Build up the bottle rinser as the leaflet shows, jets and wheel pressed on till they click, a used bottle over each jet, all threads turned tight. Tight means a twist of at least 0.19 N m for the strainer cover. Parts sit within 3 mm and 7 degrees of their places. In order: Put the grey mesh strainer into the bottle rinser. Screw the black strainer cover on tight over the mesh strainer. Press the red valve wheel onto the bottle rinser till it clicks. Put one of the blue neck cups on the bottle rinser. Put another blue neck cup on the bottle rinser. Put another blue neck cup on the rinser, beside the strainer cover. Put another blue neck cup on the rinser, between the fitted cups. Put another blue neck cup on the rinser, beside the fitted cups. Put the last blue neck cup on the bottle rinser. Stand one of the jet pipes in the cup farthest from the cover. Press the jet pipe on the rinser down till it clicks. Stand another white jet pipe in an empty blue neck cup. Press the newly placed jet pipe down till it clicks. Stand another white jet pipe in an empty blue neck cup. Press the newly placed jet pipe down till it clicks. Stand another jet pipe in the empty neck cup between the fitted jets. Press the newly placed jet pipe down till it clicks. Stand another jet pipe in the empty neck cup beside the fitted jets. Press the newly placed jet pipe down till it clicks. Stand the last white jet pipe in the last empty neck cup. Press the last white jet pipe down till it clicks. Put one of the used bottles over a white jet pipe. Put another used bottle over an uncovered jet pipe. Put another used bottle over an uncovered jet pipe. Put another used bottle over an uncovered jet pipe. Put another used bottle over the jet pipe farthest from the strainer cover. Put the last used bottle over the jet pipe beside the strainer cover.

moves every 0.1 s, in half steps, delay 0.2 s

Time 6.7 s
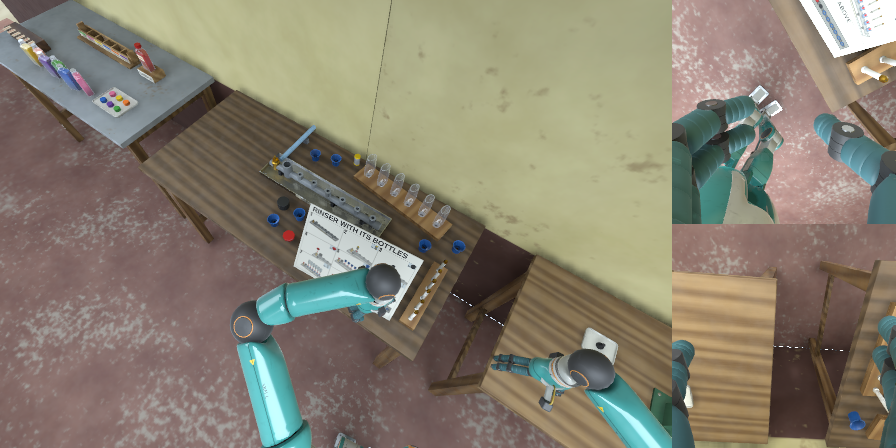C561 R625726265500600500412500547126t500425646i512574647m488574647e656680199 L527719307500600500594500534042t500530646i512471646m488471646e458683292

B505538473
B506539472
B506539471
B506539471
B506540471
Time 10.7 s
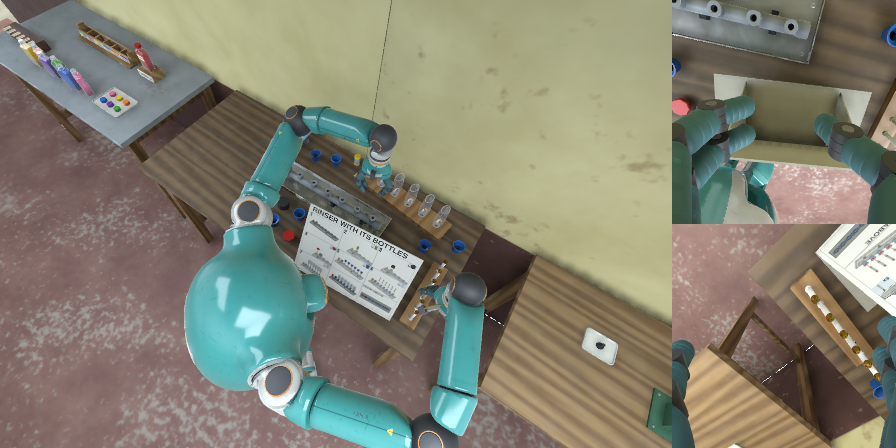C561 R574726305500600500472500596126t500425646i512574647m488574647e548680235 L535719404500600500590500456042t500530646i512471646m488471646e476683443

B502518488
B502516489
B502515489
B502513490
B501512491
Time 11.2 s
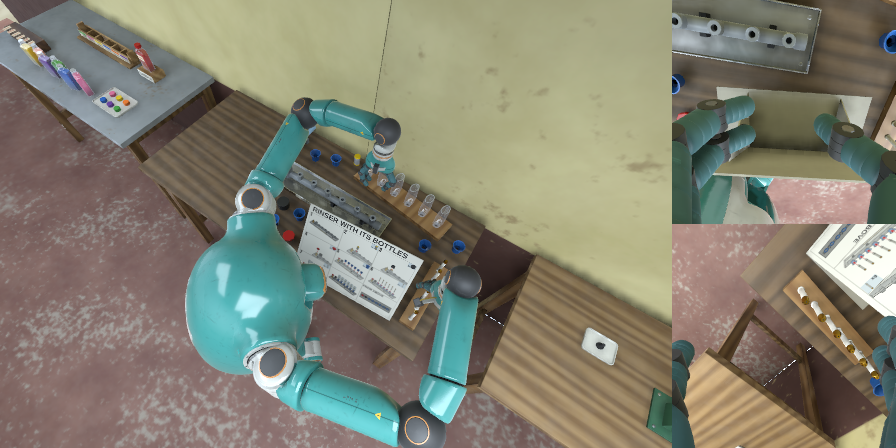C561 R572726308500600500477500597126t500425646i512574647m488574647e543680240 L538719409500600500588500452042t500530646i512471646m488471646e481683451

B501510493
B501508494
B501507495
B501506496
B500504497
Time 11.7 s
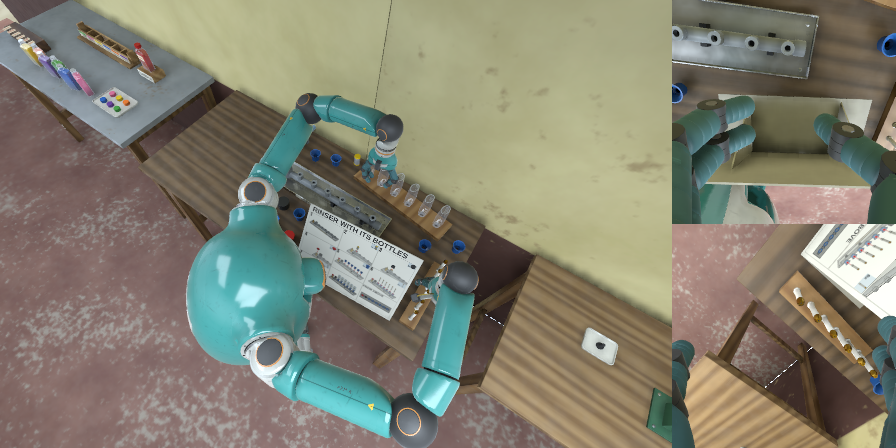C561 R571726310500600500479500598126t500425646i512574647m488574647e540680243 L540719412500600500587500450042t500530646i512471646m488471646e484683455

hold
hold
hold
hold
hold
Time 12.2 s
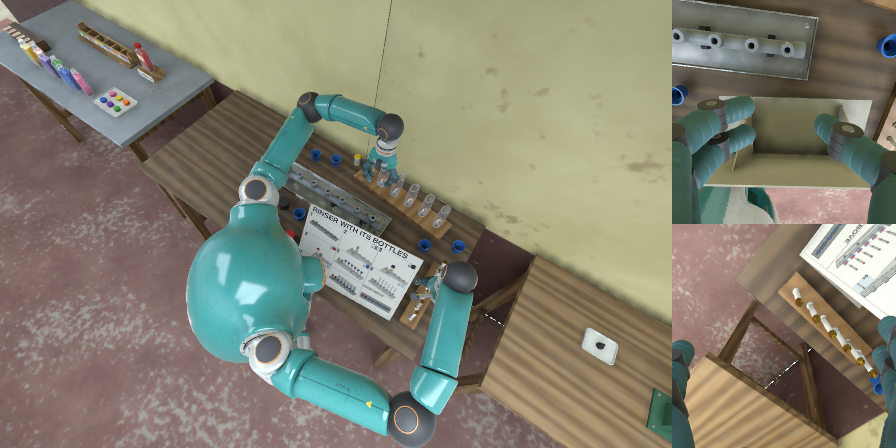C561 R571726310500600500480500598126t500425646i512574647m488574647e540680243 L540719412500600500586500449042t500530646i512471646m488471646e484683456

hold
hold
hold
L498508516500484500500
L493520533500466500500
L491532553500444500500
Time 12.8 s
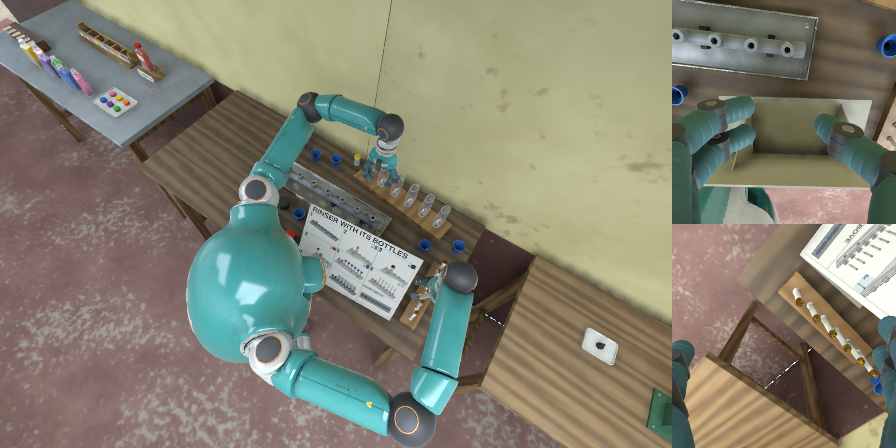C561 R571726310500600500480500598126t500425646i512574647m488574647e540680243 L540719412500600500587500450042t500530646i512471646m488471646e483684456

L489540569500428500500
L485544579500418500500
L485546583500414500500
L485548585500412500500
L485548583500412498500
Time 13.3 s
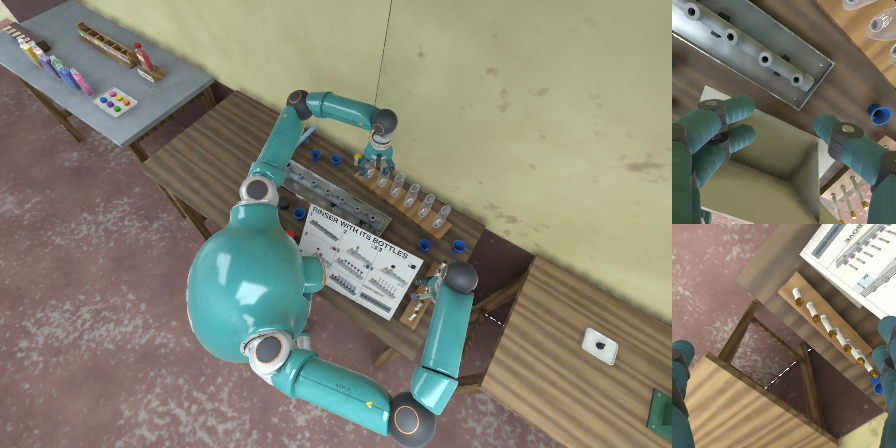C561 R571726310500600500480500598126t500425646i512574647m488574647e540680243 L537729429500600500600500509042t500530646i512471646m488471646e471687463

L487548583500412498500
L487548583500412500500
L485548583500412500500
L485548583500412500500
L485546585500412500500e473500506
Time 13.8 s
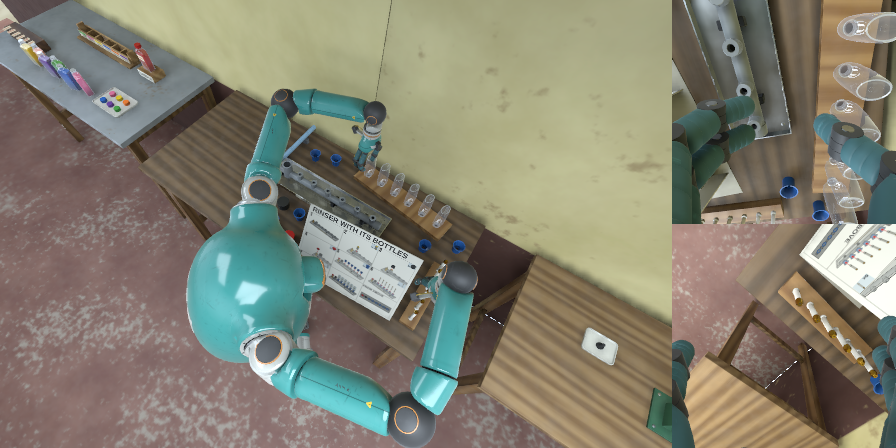C561 R571726310500600500480500598126t500425646i512574647m488574647e540680243 L533742452500600500561500579042t500530646i512471646m488471646e459690466

L487546585500412500500
L487548585500412498500
L485552585500418500500
L484554587500438500500
L487558583500460500500
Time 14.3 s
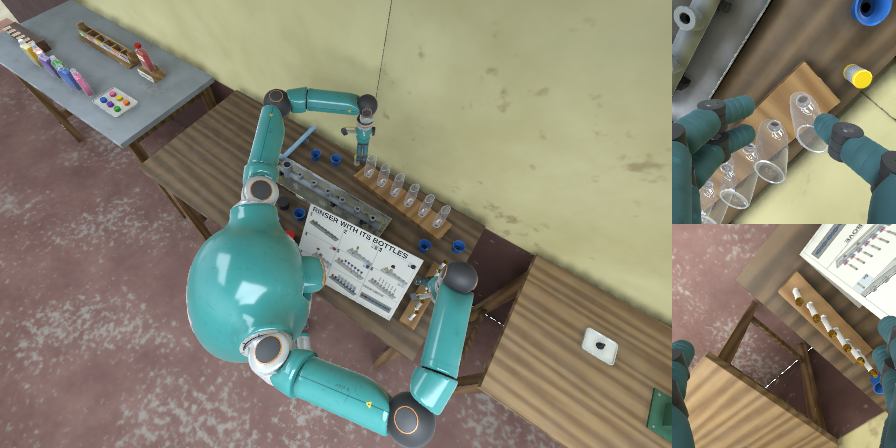C561 R571726310500600500480500598126t500425646i512574647m488574647e540680243 L529755475500600500484500599042t500530646i512471646m488471646e455692467

L489568569500480500500
L491576549502492500500
L496568528502498498500
L501550510
L500528502
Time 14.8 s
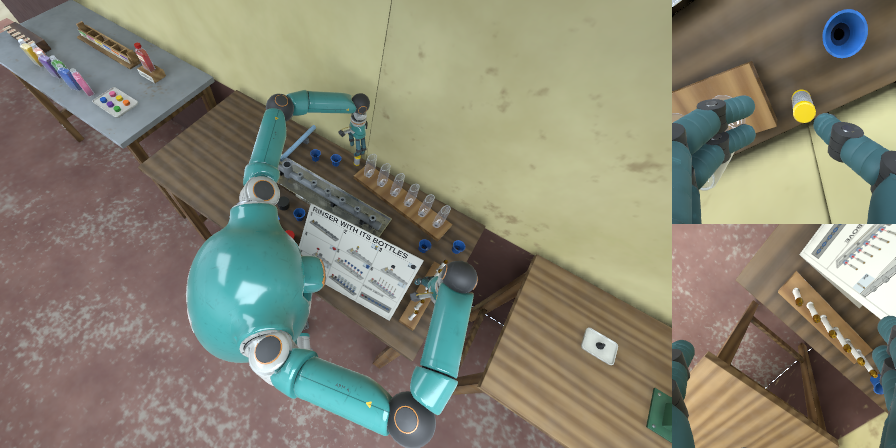C561 R571726310500600500480500598126t500425646i512574647m488574647e540680243 L525773493499600500458500591042t500530646i512471646m488471646e457698468

hold
hold
hold
L507514511503500494500
L515530522506500489500
